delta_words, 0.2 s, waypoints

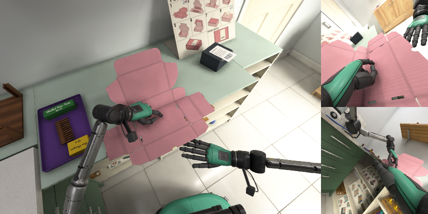R 134 656 163, -61 78 13, -77 -62 15, 29, tips 55 104 75, 26 141 100, 4 154 102, -18 145 97, -40 123 85. L -71 561 295, 6 100 5, -77 8 -64, 0, tips 33 -78 94, 29 -113 120, 6 -40 64, -10 -37 59, -22 -38 54. Base. Camera 1464, -2 83 56, 100 3 0

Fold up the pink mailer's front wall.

R left 6 up 17 away 12 tipnear 1 cw 3 tipright 1 open 1t501500500i501503496m500500500r500500501l500500499 L left 2 down 15 near 1 tipnear 2 tipleft 3t500500500i498515505m500500500r500500500l500500500 B500500500
